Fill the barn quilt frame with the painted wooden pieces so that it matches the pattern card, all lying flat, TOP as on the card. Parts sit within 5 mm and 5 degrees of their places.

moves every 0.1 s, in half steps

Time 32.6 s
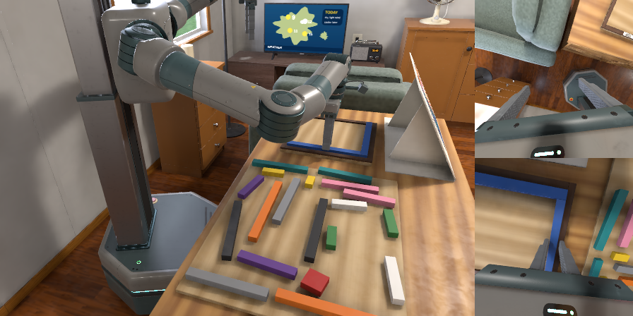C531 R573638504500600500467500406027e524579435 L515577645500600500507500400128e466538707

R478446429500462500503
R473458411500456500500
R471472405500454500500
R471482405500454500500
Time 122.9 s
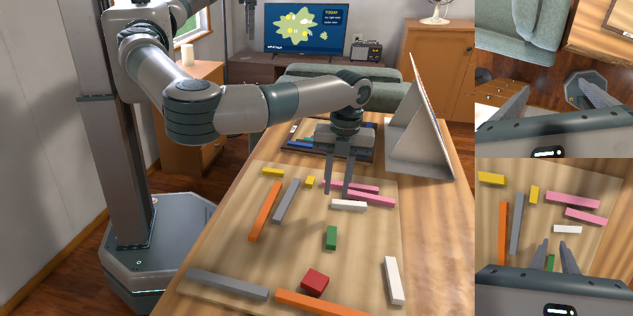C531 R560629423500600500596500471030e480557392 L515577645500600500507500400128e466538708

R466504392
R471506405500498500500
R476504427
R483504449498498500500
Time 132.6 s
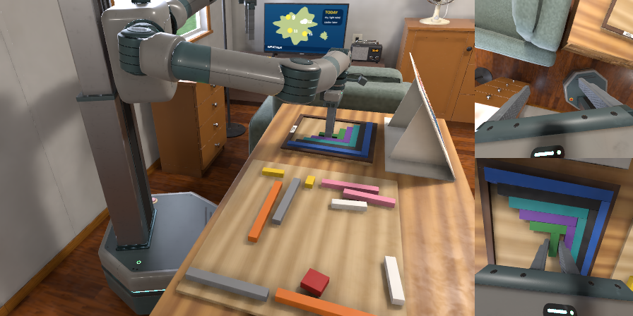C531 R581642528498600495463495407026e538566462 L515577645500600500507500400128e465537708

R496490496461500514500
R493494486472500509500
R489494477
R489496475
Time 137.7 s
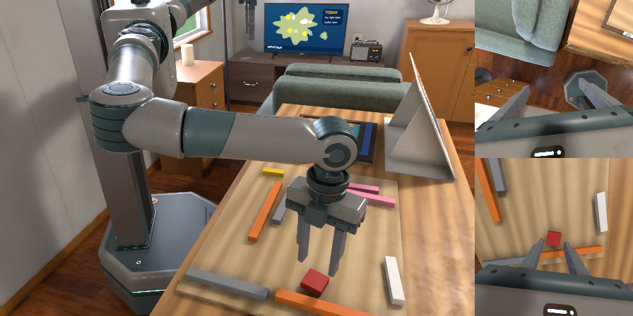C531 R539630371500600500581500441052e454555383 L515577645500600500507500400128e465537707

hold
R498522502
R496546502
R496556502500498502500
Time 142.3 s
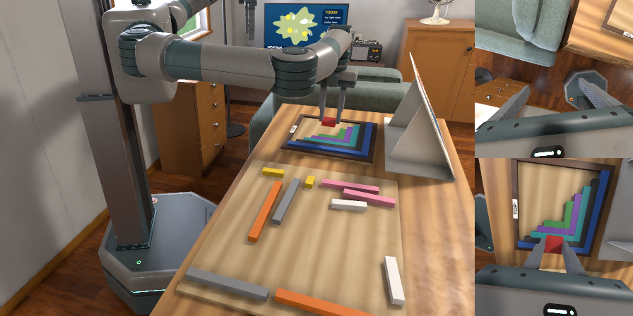C531 R577621518499600499591500460043e532556443 L515577645500600500507500400128e466538707

R527506605502494498500
R523506589
R515504563502496498500
R510502544
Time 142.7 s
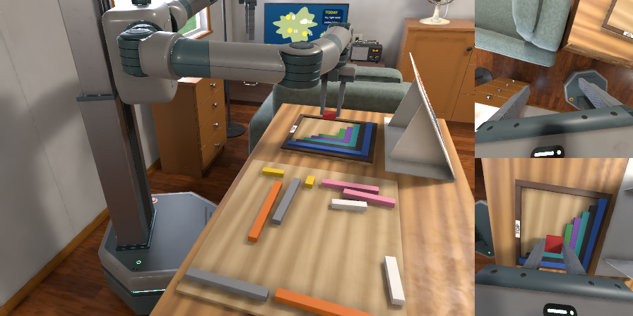C531 R581623533500600500592500462043e538557458 L515577645500600500507500400128e466538707

R505500522
hold
hold
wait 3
R498500496
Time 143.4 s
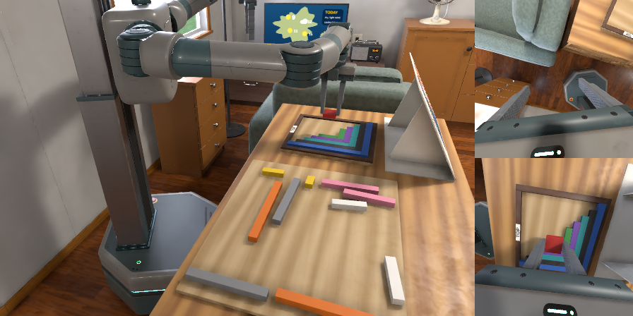C531 R582623535500600500593500462043e539558461 L515577645500600500507500400128e465538707

R498500494
hold
hold
hold
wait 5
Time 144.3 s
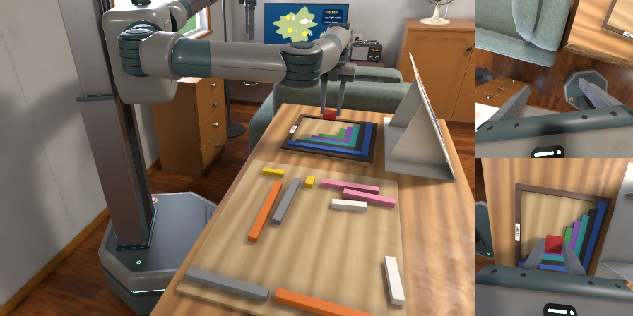C531 R582623535500600500593500462043e539558461 L515577645500600500507500400128e465538707

R498534500500498500500
R498570502
R498590502
R498582502
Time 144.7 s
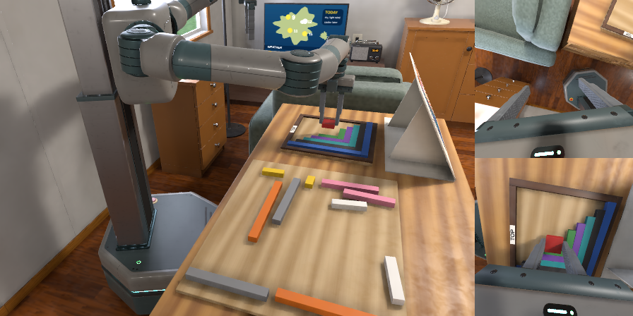C531 R582632535500600500593500463043e538563462 L515577645500600500507500400128e465538707

R498558498
R496540496
R498520492
R496510492
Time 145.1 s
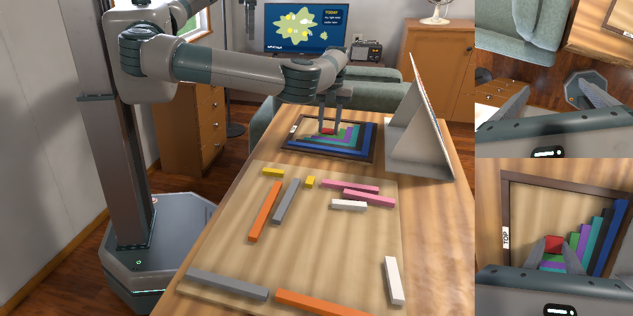C531 R582641535500600500593500463043e538568462 L515577645500600500507500400128e465538707

R498502492
R496500494
R498500496
hold
hold
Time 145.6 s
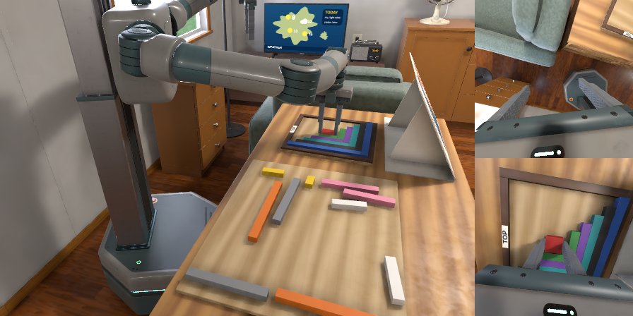C531 R581642534500600500593500463043e538568461 L515577645500600500507500400128e465538707

R498500498500500500514
R498500498500500500505
hold
hold
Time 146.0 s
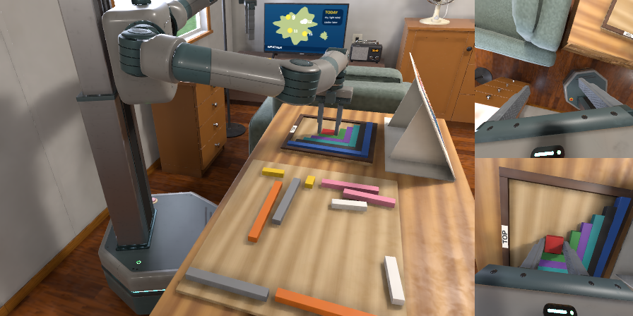C531 R581642534500600500593500463048e538568461 L515577645500600500507500400128e466538707

R498494498498500496500
R498490498495500488500
R498488498493500482500e500482496
R500490496493500478500
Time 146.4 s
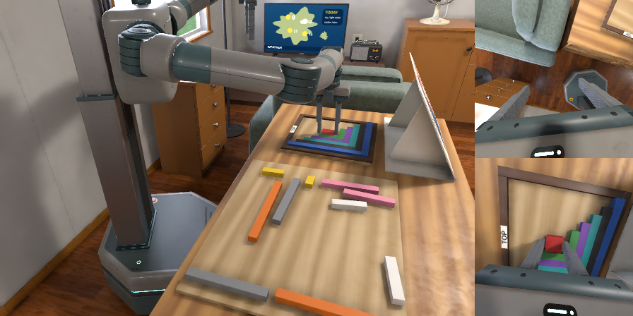C531 R581641534505600498593494463048e538567460 L515577645500600500507500400128e465538707

R506492494493500482500
R515496489
R519498489
R519498489
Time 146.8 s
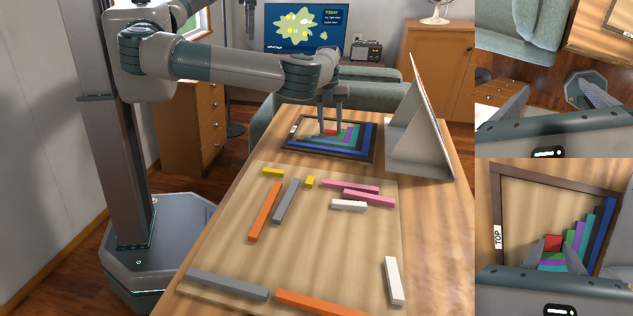C531 R584640533513599495592486463048e538565460 L515577645500600500507500400128e465537708

R512498493
R508498496
R500500498
R492500500
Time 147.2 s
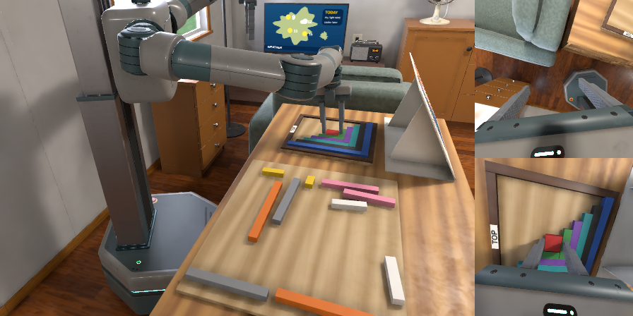C531 R585640532513599495592486463048e538565460 L515577645500600500507500400128e465537708

R490488501
R492468500502500502500
R487450479502502506500
R471444441502502508500
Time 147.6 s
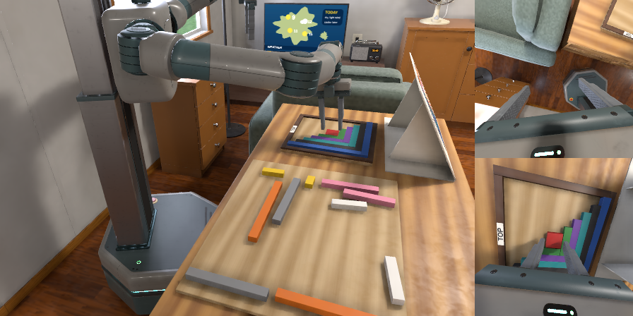C531 R583635531511599495592488463048e538563459 L515577645500600500507500400128e465537708

R455452404502500508481
R444464383504500508500
R441476375504500508500
R439484373502500508500
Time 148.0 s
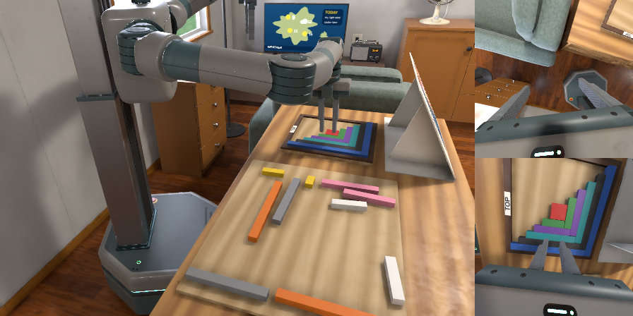C531 R575629511507600498592493463029e531560440 L515577645500600500507500400128e465537708

R439490373502500508500
R439494373503500510500
R439498371503500510500
R441500371503500510500e415494402
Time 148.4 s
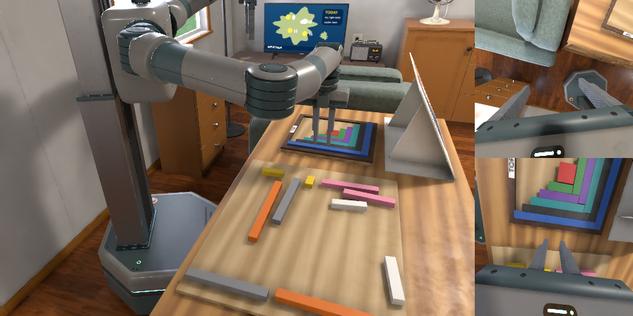C531 R565628489502600499593497463029e518559421 L515577645500600500507500400128e465537708

R441502375e413494410
R446504379e414494420
R448506391500502502500e416500430
R455508404e425496442
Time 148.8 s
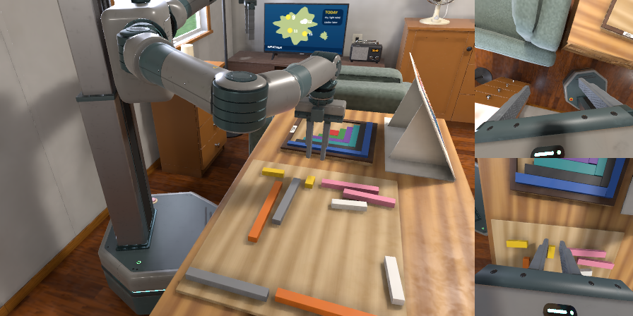C531 R557629471501600500593500462029e502558405 L515577645500600500507500400128e465537708

R464506424e442500459
R475504445e459500472
R484500469
hold
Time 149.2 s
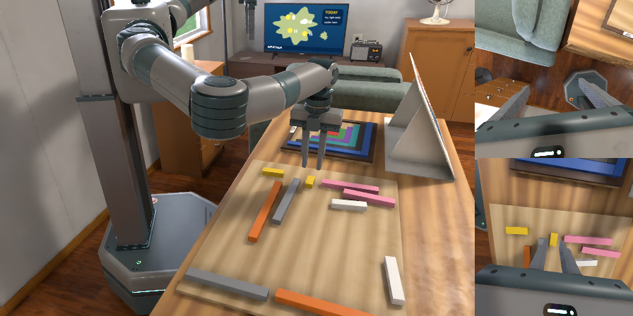C531 R552630459500600500592500462029e493558399 L515577645500600500507500400128e465537708

R496500494
hold
hold
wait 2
R500498502
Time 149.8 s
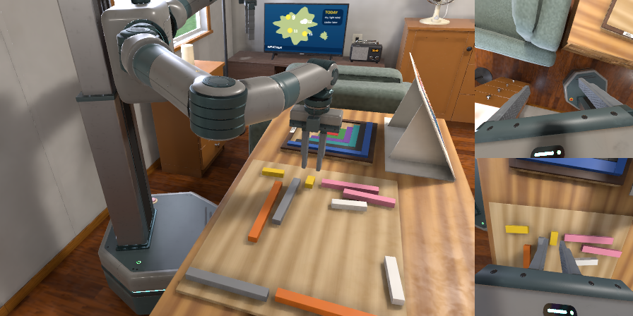C531 R552630459500600500592500462029e492558398 L515577645500600500507500400128e465538707

hold
R500498502
hold
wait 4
R498524500
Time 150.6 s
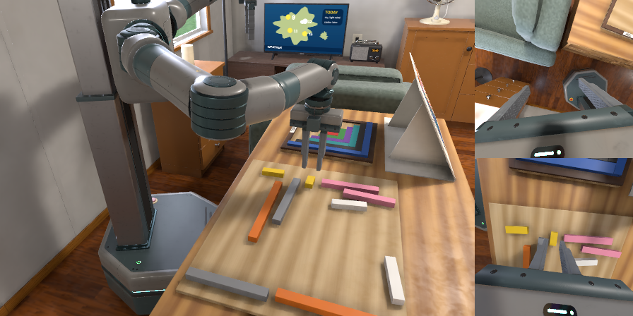C531 R552630459500600500592500462029e492558398 L515577645500600500507500400128e465538707

R498548498
R498558498
R498548498
R498534498500498500500
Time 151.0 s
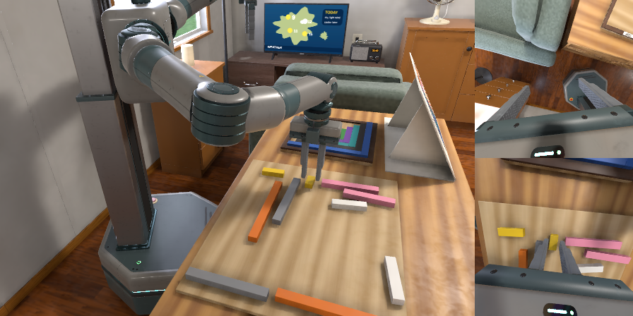C531 R552639459500600500592500462029e493561399 L515577645500600500507500400128e465538708

R498526498
R498516500
hold
hold
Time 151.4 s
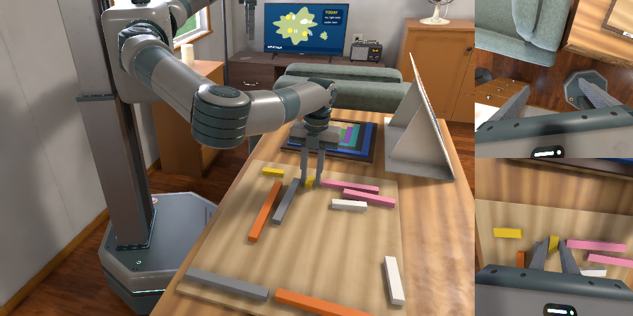C531 R552643459500600500593500463029e493563399 L515577645500600500507500400128e465538708

R498498500500500500489
hold
hold
hold
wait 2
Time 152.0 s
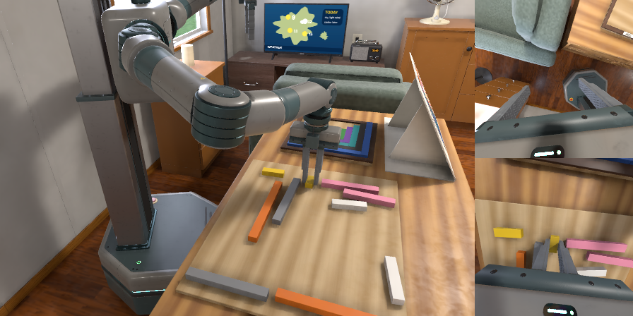C531 R552643459499600500593501463021e493563399 L515577645500600500507500400128e465538708

R498462500
R500426504500504500500
R507402518500516498500e514466507
R514404537500528500500e533462518
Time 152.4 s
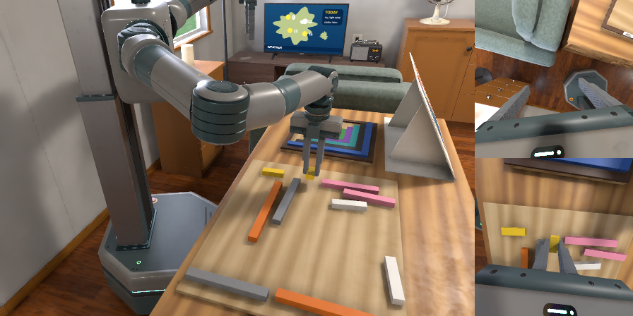C531 R552635459500600500592500461021e493559399 L515577645500600500507500400128e465537708

R523424559500538500500e552472533
R532444574500544500500
R536464586500546500500
R539478592500546500500
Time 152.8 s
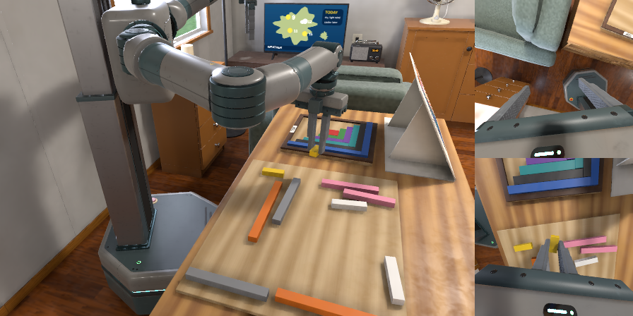C531 R556623469500600500581500441021e503555406 L515577645500600500507500400128e466538707

R539488596500546500500
R539494596500546500500
R539498596500546498500
R539500594500544498500
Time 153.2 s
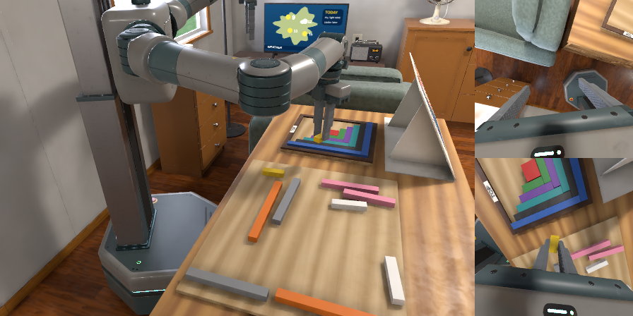C531 R563621486499600500562500421021e516556418 L515577645500600500507500400128e466538707

R539498594500544498500e566498585
R539498594500546500500e563498587
R539498596500546498500e556496585
R539498596500546498500
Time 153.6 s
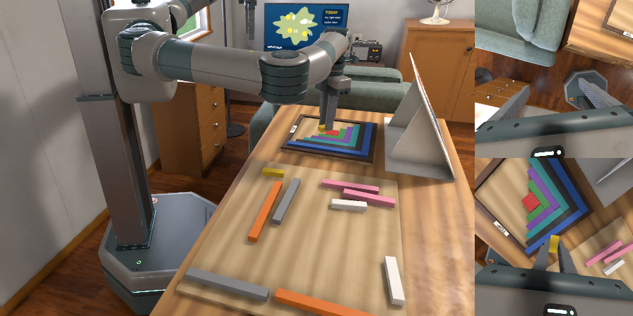C531 R570621503499600499538500407021e526555433 L515577645500600500507500400128e465537708

R541498594500544498500
R541498594500546498500
R539500594502546498500
R539502594502546498500
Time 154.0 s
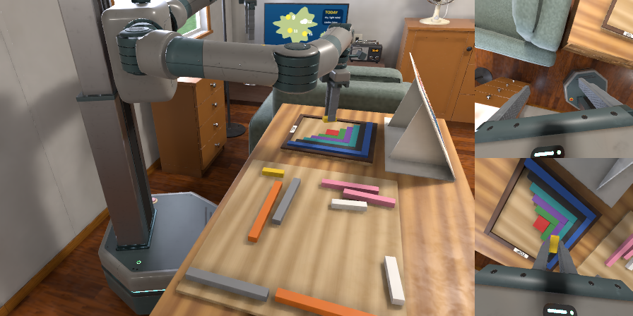C531 R578621522499600499507499400021e535555449 L515577645500600500507500400128e465537708

R537502590502544498500
R536504586500544498500
R532506576500546498500
R525506563500544498500
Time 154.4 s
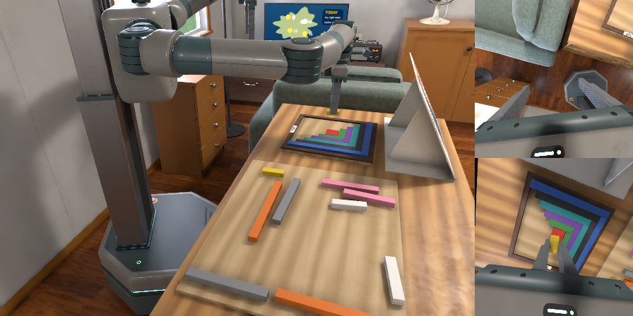C531 R585622537499600499480499402021e540556465 L515577645500600500507500400128e465537708

R518504545500536498500
R512502529500526498500
R507500514
hold
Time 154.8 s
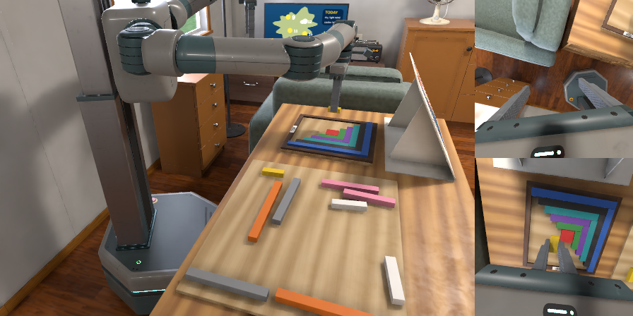C531 R588623544500600499463499407021e541557473 L515577645500600500507500400128e465537708

R500498500
R498498498502500500500
hold
R498498498
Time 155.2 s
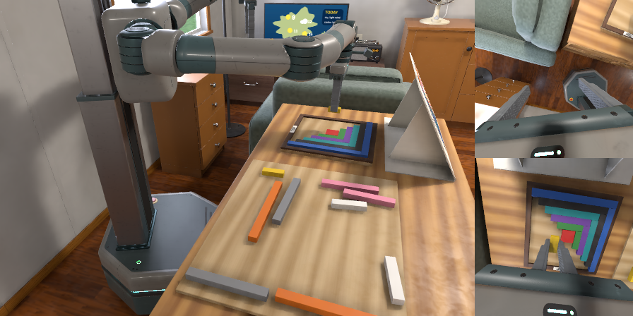C531 R588623544500600500462500407021e541557473 L515577645500600500507500400128e465537708

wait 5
R498498496
hold
hold
hold
R500534496
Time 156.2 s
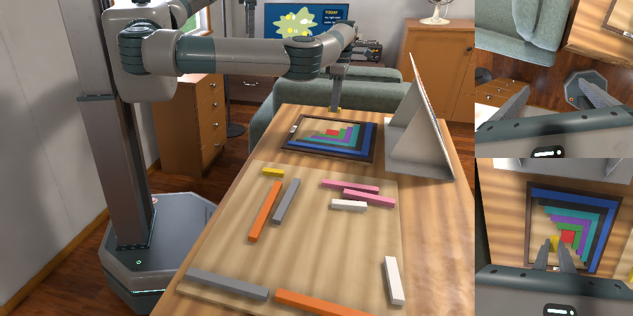C531 R588623544500600500462500407021e541557472 L515577645500600500507500400128e465537708

R500570496
R500590494
R500584498
R500560496
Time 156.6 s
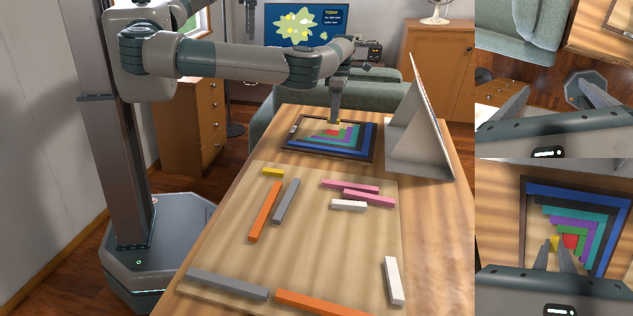C531 R588636543499600500462500407021e541564473 L515577645500600500507500400128e465537708

R500540498
R502520496
R504510496
R504504496
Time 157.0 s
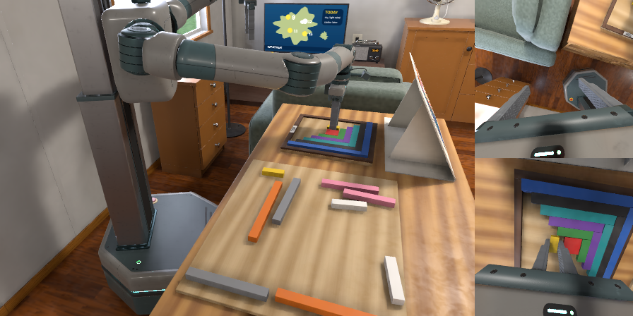C531 R589642543500600500462500407021e540567473 L515577645500600500507500400128e465537708

R504500496
hold
hold
hold
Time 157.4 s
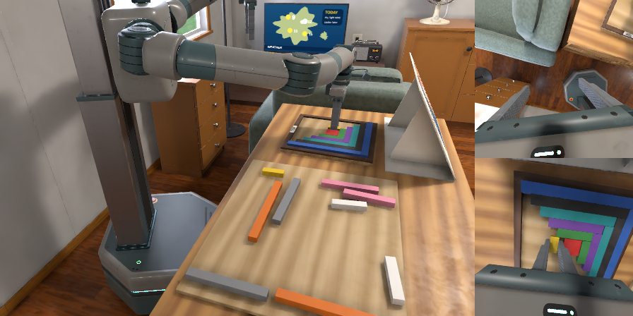C531 R589642543500600500462500407021e540567473 L515577645500600500507500400128e465537708

R498498498500500500505
hold
hold
hold
R500498500498500500500
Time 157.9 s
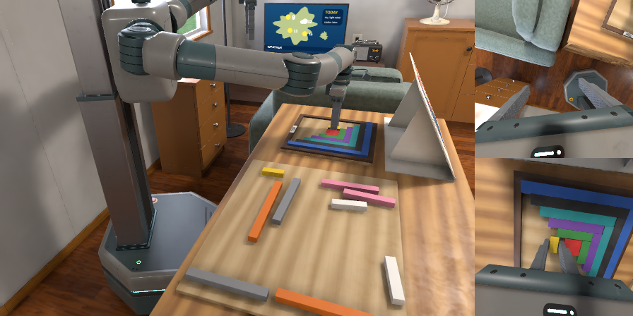C531 R589642543499600500462500407026e540567473 L515577645500600500507500400128e465537708

R500494500486500505500
R500490502472498509500
R498488502463498514500
R496490498461500514500
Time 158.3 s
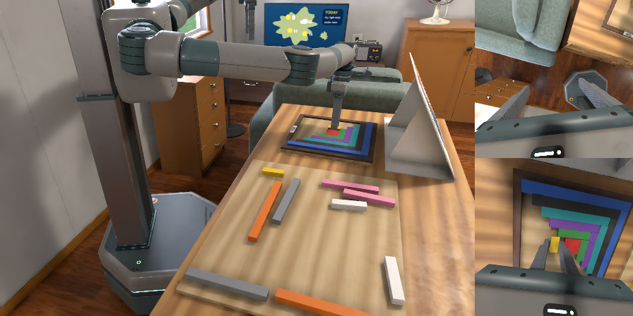C531 R590641543494599484464483408026e542565484 L515577645500600500507500400128e465537708

R491492486472500509500
R489494477486500505500
R489496473
R491498478
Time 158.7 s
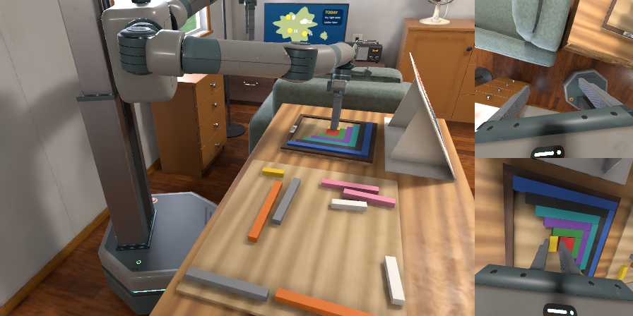C531 R588640540490596475464473411026e542564491 L515577645500600500507500400128e466537707

R493498490
hold
R498498502
R500494506
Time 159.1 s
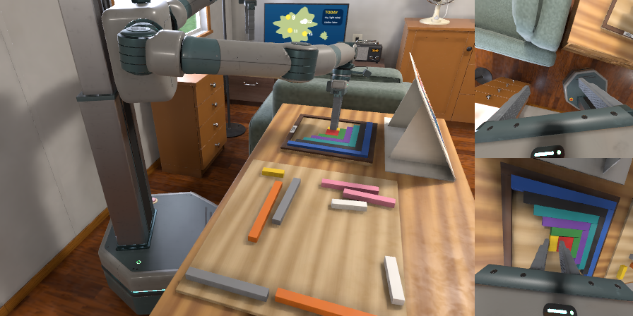C531 R588640539490596475464473411026e542564490 L515577645500600500507500400128e465537708

R500478506504500498500
R496458498510500495500
R470446469514498495500
R443448439514498495504
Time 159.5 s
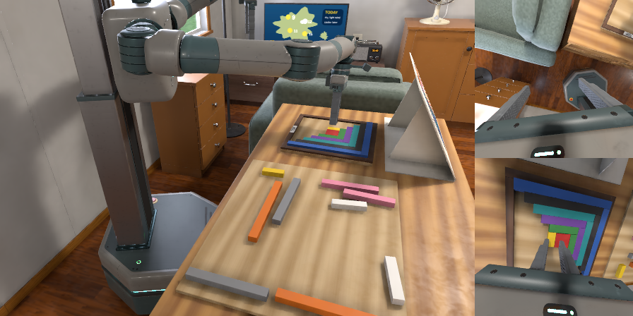C531 R587635539492597479464478409026e542561484 L515577645500600500507500400128e465537708

R419458414514496495500
R409468405514496495500
R405480399516496497500
R403486399516498497500e444498345
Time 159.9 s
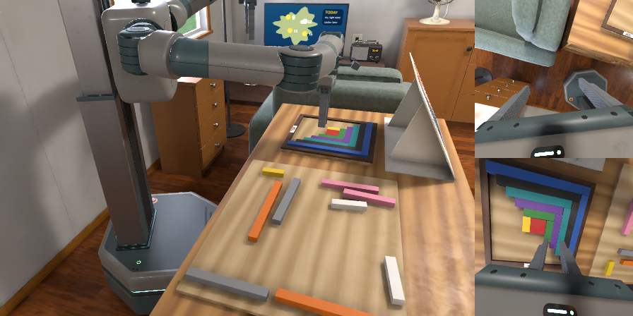C531 R571628522497599489466489407030e537558456 L515577645500600500507500400128e465537708

R401494397514498497500
R401498397514498497500
R401500397514496497500
R403500397514496499500
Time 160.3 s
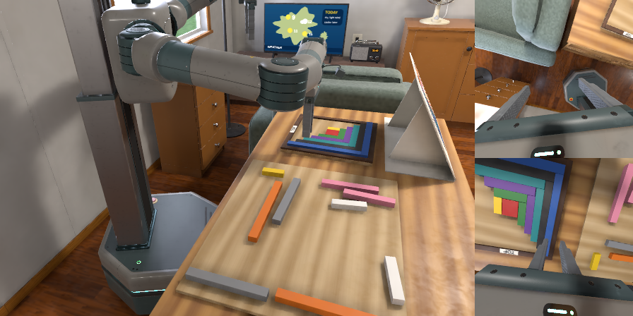C531 R555628504501600497467498405030e524559430 L515577645500600500507500400128e465538708

R403500397
R403502397504498502500
R403504399500496502500
R409506403e401494415
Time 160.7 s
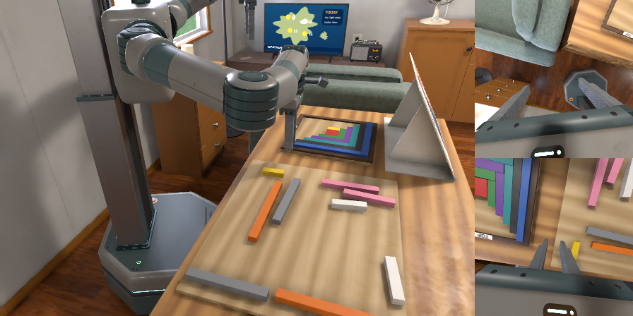C531 R540628489501600500469501405030e507560410 L515577645500600500507500400128e465538708

R419506414500496502500e406492427
R432506427
R449506447
R464504464498498500500
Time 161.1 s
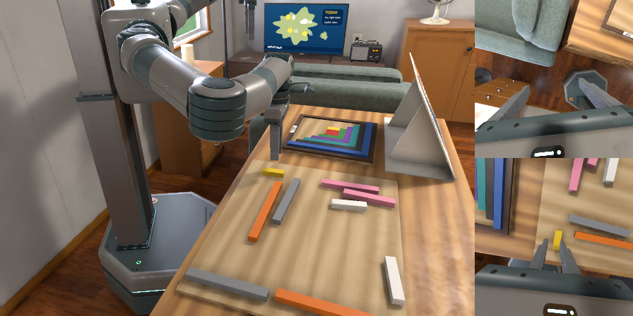C531 R528630475501600501471501404030e492558398 L515577645500600500507500400128e465538707

R481502481
hold
hold
hold
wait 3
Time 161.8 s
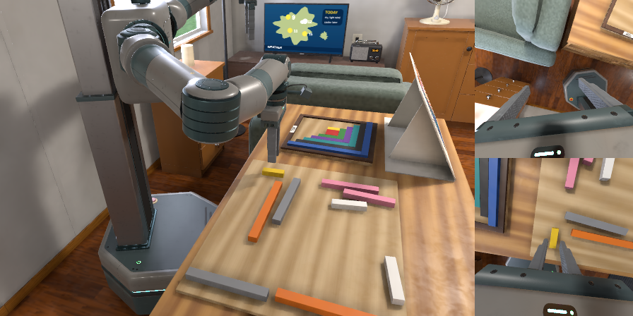C531 R526630473501600500471500404030e489559396 L515577645500600500507500400128e466538707

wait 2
R500526500502500502500
R500550500
R500560500
R498550500
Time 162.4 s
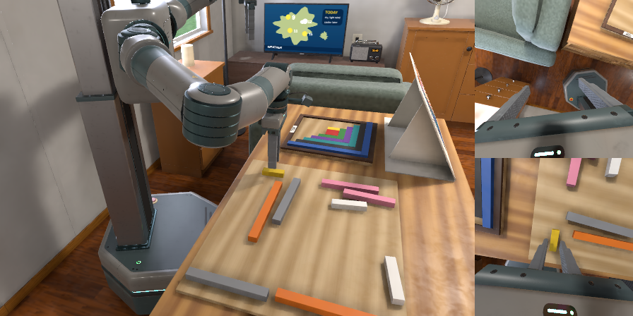C531 R526637473499600501471500404030e489561397 L515577645500600500507500400128e466538707

R498536500
R498526500
R498514500
hold
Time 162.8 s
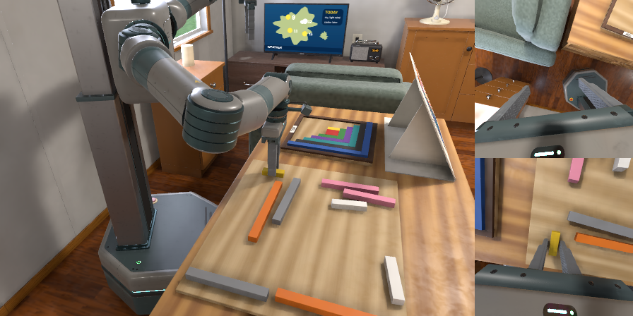C531 R526642473500600501471500404030e489564397 L515577645500600500507500400128e466538707

hold
R498500500500500500488
hold
hold
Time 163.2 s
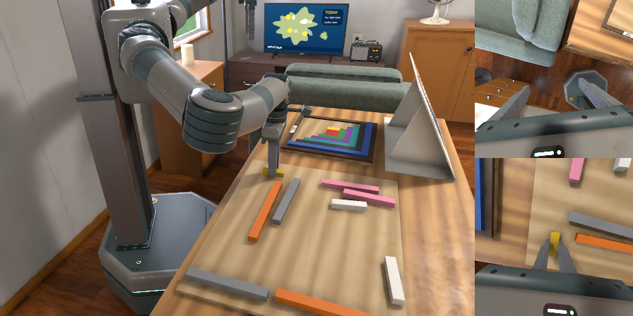C531 R526643473500600501471500404021e489564397 L515577645500600500507500400128e466538707

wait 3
R498462500
R500426502500498500500e504468500
R511402515500486500500e520460509
R522404531500470500500e543458526
